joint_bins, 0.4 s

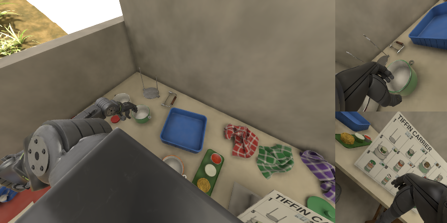R joints 27 117 -133 133 -87 -47 150, 58 -400 917, 0 0 -100, 100 0 0, 81, tips 13 -10 103, 18 89 104, 3 90 105, -11 90 102, -24 88 86. L joints -50 39 35 125 46 -51 6, 297 436 902, 0 0 -100, -100 -9 0, 40, tips 13 -13 105, 18 -66 106, 3 -65 105, -10 -66 102, -23 -68 92. Torso joints 816. Base. Head 35 55. Camera 109 41 1475, 47 33 -82, 57 -82 0

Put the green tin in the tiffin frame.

128 128 128 128 128 128 128 255 128 128 128 128 128 128 128 128 128 128 128 128 128 128 128 135 127 114 116 122 138 124 127 128 128 128 128 128 128 128 128 128 128 128 128 128 128 128 128 128 128 128 128 128
